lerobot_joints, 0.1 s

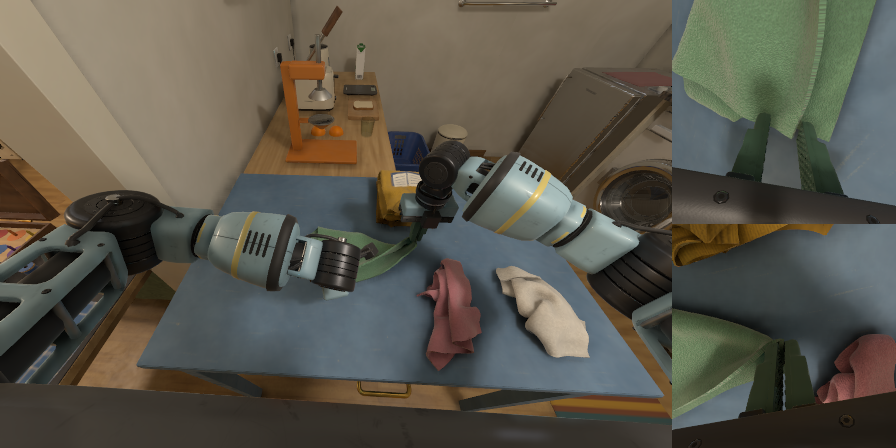R joints 95 31 -72 85 72 -96 49, 560 -179 880, 0 -1 -100, 3 -100 1, 5. L joints 102 16 -102 108 47 -91 24, 471 42 833, 45 14 -88, -84 -25 -47, 25. Torso joints 426. Base. Head 3 48. Camera 183 4 1332, 67 3 -74, 5 -100 0
{"right_j1.pos": 95.1, "right_j2.pos": 30.7, "right_j3.pos": -72.3, "right_j4.pos": 85.1, "right_j5.pos": 72.4, "right_j6.pos": -95.9, "right_j7.pos": 49.5, "right_grip.pos": 4, "left_j1.pos": 102.1, "left_j2.pos": 15.9, "left_j3.pos": -102.2, "left_j4.pos": 108.5, "left_j5.pos": 47.4, "left_j6.pos": -90.9, "left_j7.pos": 24.5, "left_grip.pos": 23, "t1.pos": 425.5, "forward.pos": 0.0, "left.pos": 0.0, "turn_left.pos": 0.0, "pan.pos": 3.0, "tilt.pos": 48.0}

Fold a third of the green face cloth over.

{"right_j1.pos": 95.1, "right_j2.pos": 30.7, "right_j3.pos": -72.4, "right_j4.pos": 85.1, "right_j5.pos": 72.4, "right_j6.pos": -95.9, "right_j7.pos": 49.5, "right_grip.pos": 6, "left_j1.pos": 102.1, "left_j2.pos": 15.9, "left_j3.pos": -102.2, "left_j4.pos": 108.2, "left_j5.pos": 47.4, "left_j6.pos": -90.7, "left_j7.pos": 24.2, "left_grip.pos": 18, "t1.pos": 425.5, "forward.pos": 0.1, "left.pos": -0.2, "turn_left.pos": 0.0, "pan.pos": 3.0, "tilt.pos": 48.0}
